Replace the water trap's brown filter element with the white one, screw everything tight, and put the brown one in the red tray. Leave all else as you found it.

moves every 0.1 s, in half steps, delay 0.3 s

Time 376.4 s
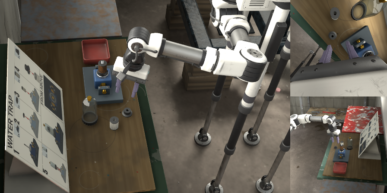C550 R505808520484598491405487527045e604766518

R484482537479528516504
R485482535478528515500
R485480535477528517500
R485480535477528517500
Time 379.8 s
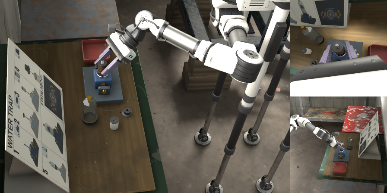C550 R483805540435567463451500587036e600767517

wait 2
R500488500
R500474500
R500454500
R500440500
R501424498
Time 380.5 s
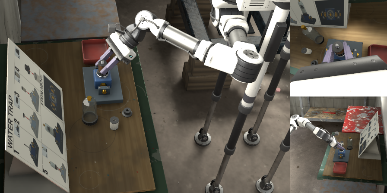C550 R483803540435567463451500587028e601766518

R500420504
R492444539500508500500
R482482575501518498500
R478520596501522498500
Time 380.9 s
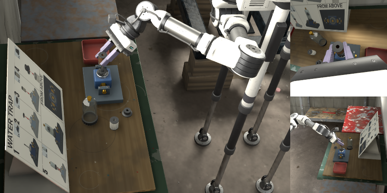C550 R483793540435567463451500587028e601762519

R478544598501522498500
R480554599502522501500
R478556598502522501500e446512501
R480562592501522503500
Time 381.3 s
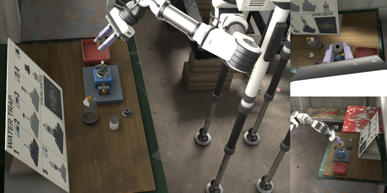C550 R480787553433568470459500591028e595758520

R483570582499520502500
R489574563500514500500
R492570542500510500500
R495558520
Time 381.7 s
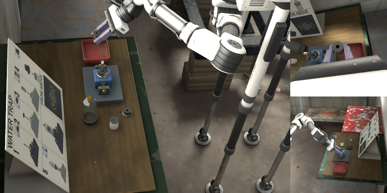C550 R476801574428567482476500597028e581763521

R500542509
R501522503
hold
hold
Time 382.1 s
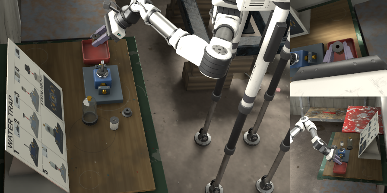C550 R474813582427567486481500598028e576768520

hold
hold
R500512500
R500524500
R499536502e495516497
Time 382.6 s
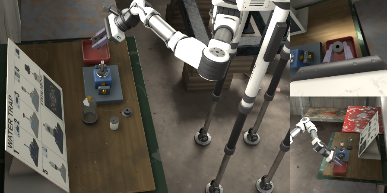C550 R474815582427567486481500598028e575770520

R500540500e494518499
R500536500e498516496
R500526500
R500514500
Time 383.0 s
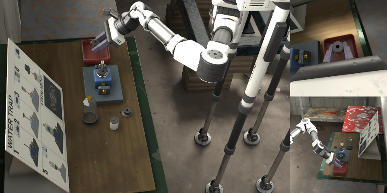C550 R474822582427567486481500598028e574773520

hold
hold
R500504500500500500522
hold
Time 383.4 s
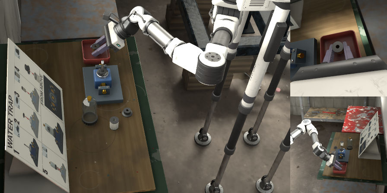C550 R474825582427567486481500598028e573774520

hold
hold
hold
hold
R501496498
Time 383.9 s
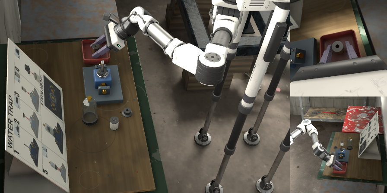C550 R474826582427567486481500598050e573775520

R503484499
R506466501
R508442502
R511424501
R512406502
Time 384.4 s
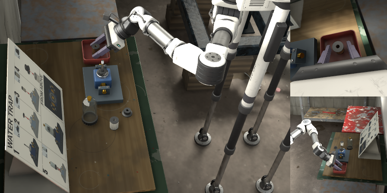C550 R474823582427567486481500598050e574773520

R514398499e530440508
R516400477501494498500
R516412452502488497504
R515438421502482497500
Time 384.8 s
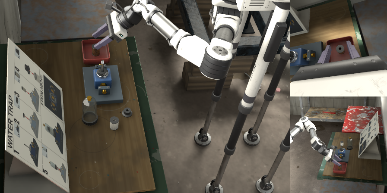C550 R476810582427567486481500598050e577766520

R514462400500478496506
R514482386500476496500
R514492386502476497503
R517500385501478498500
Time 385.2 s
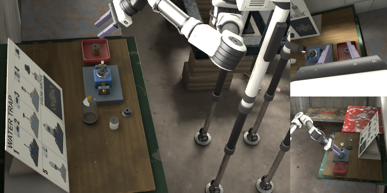C550 R480791571430568480472499596051e589758521

R519504386499480497500
R523510387498484499500
R526514390499486502500
R530518391498490503500
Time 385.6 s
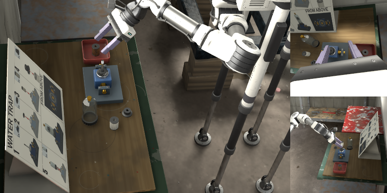C550 R483790548435570470458499591059e600761519

R533522394498492503500e562528501
R534524395e561532502
R535528398498496503500e555534504
R535536403498496503500e549544503
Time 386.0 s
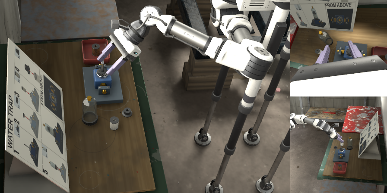C550 R489793525437569464450500587059e612767519

R533546410
R525556432499498502500
R516564456497498501500
R507556479
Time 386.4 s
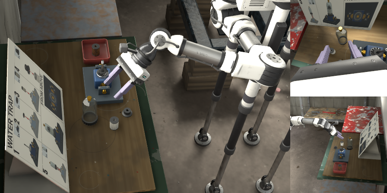C550 R496799505437568462448500585059e623775519

R502540492
R501520498
hold
hold
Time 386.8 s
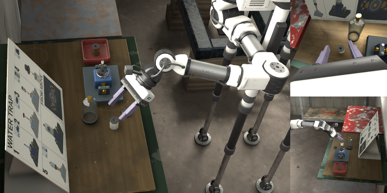C550 R499810497437567460447500585059e626782519

R500500500
R498502499500500500494
R490514497
R482528495500500500491
R482546495
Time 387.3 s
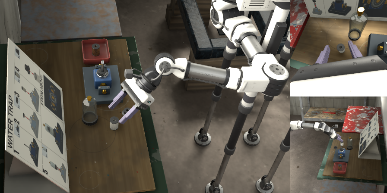C550 R499813497437567460447500585059e626783519

R489558496
R495552497
R498538499
R500518500
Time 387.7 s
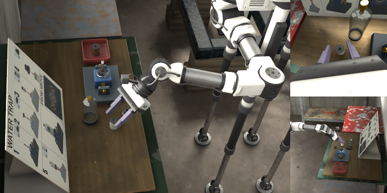C550 R496821496437567460447500585050e623788518

hold
R500500500
R500500500500500500466
hold
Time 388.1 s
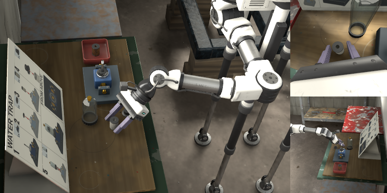C550 R495826495437567460447500585050e623791518

hold
hold
hold
hold
hold
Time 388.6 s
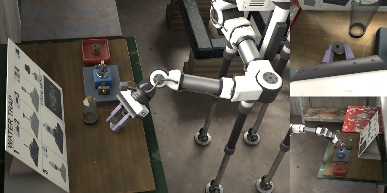C550 R495826495437567460447500585029e623792518

hold
R500484500
R500464500e501474498
R499440502
R499420506
R496404516
R491398527500502500500
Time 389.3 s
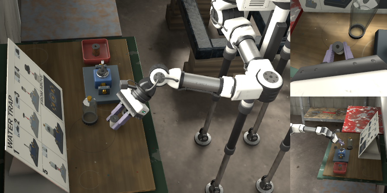C550 R495821495437567460447500585028e623787518

R487404548e482434503
R483414566500502500500
R476434586500502500500
R471454599502504501500
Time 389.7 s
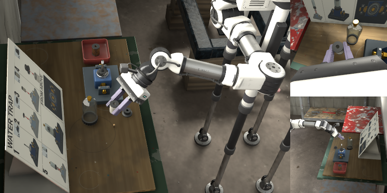C550 R494802500437567461447500585028e621776519

R470476605
R469488607500504500500
R471498599
R475502585500504500500
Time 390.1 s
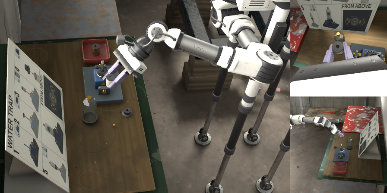C550 R489790517436567462449500586028e613766519

R482502564
R490502542
R494500522
hold
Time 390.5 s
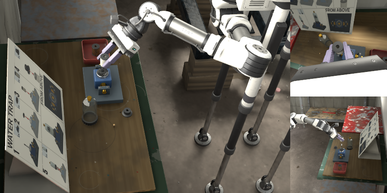C550 R484789536435567463451500587028e603762519

hold
hold
R500508500
R500516500
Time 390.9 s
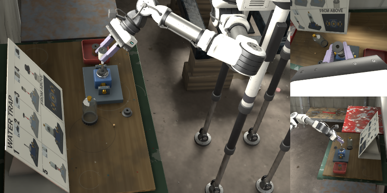C550 R483789540435567464451500587028e601761519

R500522500
R500524500
R500530500
R500538500
R500546500e500516496
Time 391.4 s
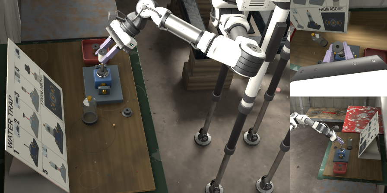C550 R483792540435567464451500587028e601762519

R500546500e500516496
R500538500e499512497
R500526500e499512497
R499514502
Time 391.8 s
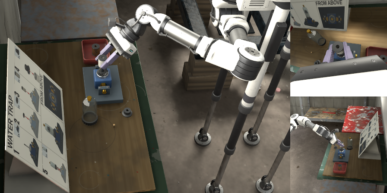C550 R483799540435567464451500587028e601765518

R500504500
hold
hold
R500502500500500500522
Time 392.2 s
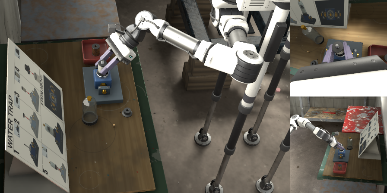C550 R483805540435567463451500587028e600768517

hold
hold
hold
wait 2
R505494503
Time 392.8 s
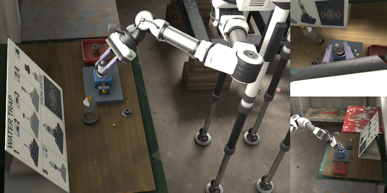C550 R483805540435567463451500587038e600768517

R514484508
R525466512501500498500
R539450513502500497500
R545450502506500490500
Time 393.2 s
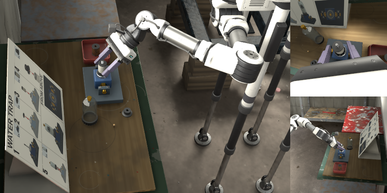C550 R484805541435567463451500587050e601768517

R542464478513500477500
R535480458518500469500
R529488450519500467500
R526492450519500467500
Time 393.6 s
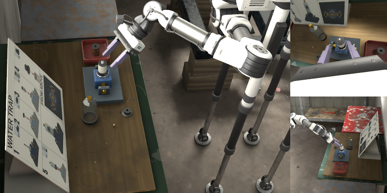C550 R492795541440573466451500587050e608762519

R527492449517500466500
R529494450517500466500
R529492450519500467500
R529492450519500467500
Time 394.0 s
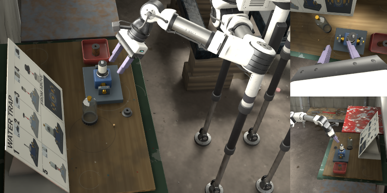C550 R497793532457587476451500587050e608760520

R529492450519500467500
R528508451516500468497
R527532453516500468500
R523562460513500473500
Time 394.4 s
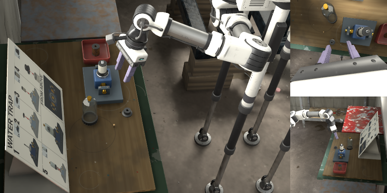C550 R503791522478597488451500587050e604758520

R514588476510500483500
R507598488
R502590497
R501570498
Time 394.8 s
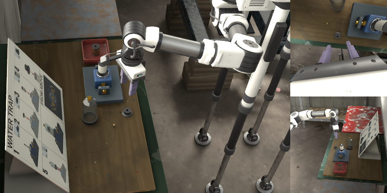C550 R508799513498600499451500587047e598759520

R500552500
R500530500500500500500
R502514501
R500502500
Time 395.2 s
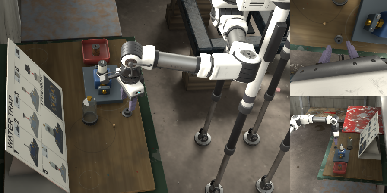C550 R509816512500600500451500587047e599767517

hold
hold
hold
R500516500500500500494
R500532500500500500493
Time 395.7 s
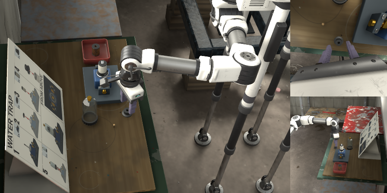C550 R509819512500600500451500587047e599769517

R500538500
R499532502
R499520502
hold
R500500500
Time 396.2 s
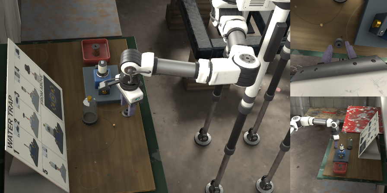C550 R509824512500600500451500587040e599772517

R500500500500500500472
hold
hold
hold
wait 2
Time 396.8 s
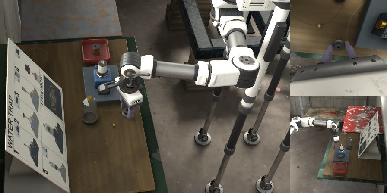C550 R509827512500600500451500587040e599773516

hold
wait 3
R500482500500484500500
R500462500500468500500
R499434502500458500500
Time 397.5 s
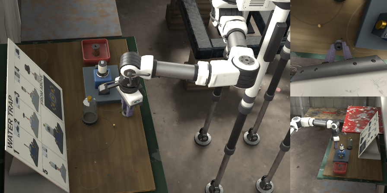C550 R509827512500600500451500587024e599773516

R496416507500458500500
R489398515500458500500
R481394526500460500500
R466400543501460498500
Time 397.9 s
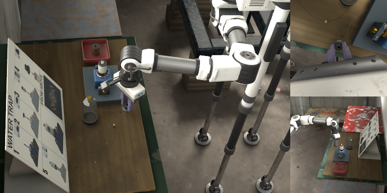C550 R508815513500600500430500572024e599766518

R453416558501460498500
R439440574500458500500
R435462582500458500500
R437484582500460500500
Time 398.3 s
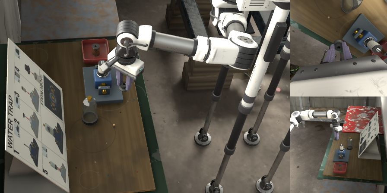C550 R502795521500600500413500549024e591754522

R442496573500460500500e438498515
R457502556500460500500e449516505
R469502538500462500500e463512504
R485502519500474500500
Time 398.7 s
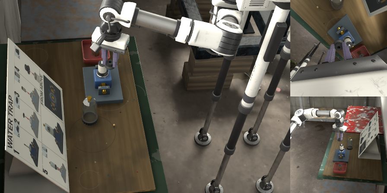C550 R491790535500600500403500526024e581748526

hold
hold
hold
hold
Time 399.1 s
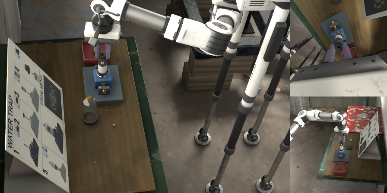C550 R485790542501600500400501504024e573750528

R501506498
R502512497
R502516497
R501518498
R500518500
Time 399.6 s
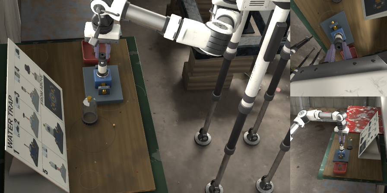C550 R485791542500600500400500504024e573750528

R500518500
hold
hold
R501506498500542500500
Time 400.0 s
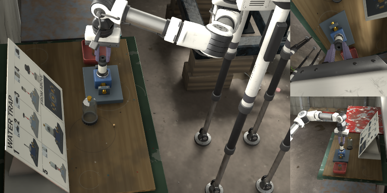C550 R486794542500600500400500504024e574751527

R501506498500586500500
R501506498500610500500
R501506498500612500500
R501506498500612500500
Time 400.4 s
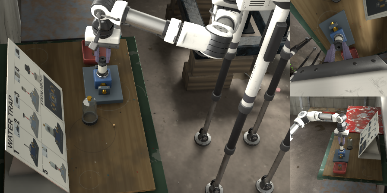C550 R486795542500600500402500522024e573754526

R501506498500612500500
R501506498500612500500
R501506498500614500500e501506498
R502506497500614500500
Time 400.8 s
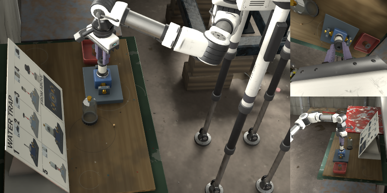C550 R485795542500600500446500584024e572759524

R502506497500612500500
R502506497500612500500e502506497
R502506497500612500500e504494500
R502506497500612500500
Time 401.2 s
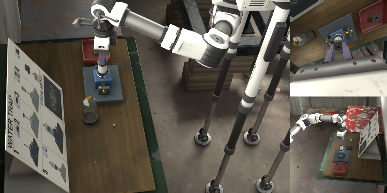C550 R485795542500600500521500598024e571761524

R502506497500612500500e503500499
R502504497500612500500e504496500
R502504497500612500500
R500504496500612500500e499510497
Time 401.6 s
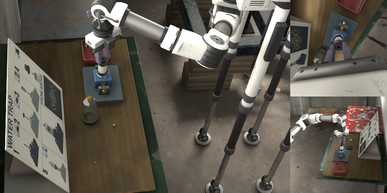C550 R485795542500600500584500555024e571761524

R500504496500612500500e504496500
R500504496499612502500
R500502496499612502500
R500502496500614500500e503498499
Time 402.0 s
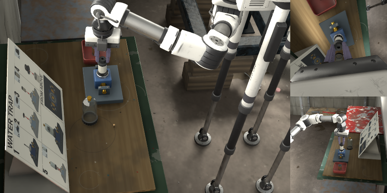C550 R486795542501600501598500480024e571760524

R500502496500614500500e503490502
R500502496499612502500
R500502496500604500518
R499502497500568500500
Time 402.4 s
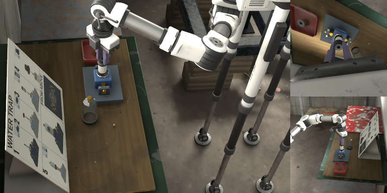C550 R486795542501600500555500417024e571760524

R499502497500530500500
hold
hold
hold
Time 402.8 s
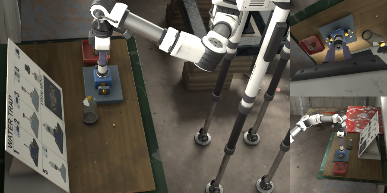C550 R486795542501600500500500400032e570763523

R500498500500492500500
R500500500500454500500
R500500500500412500500
R500500500500388500500
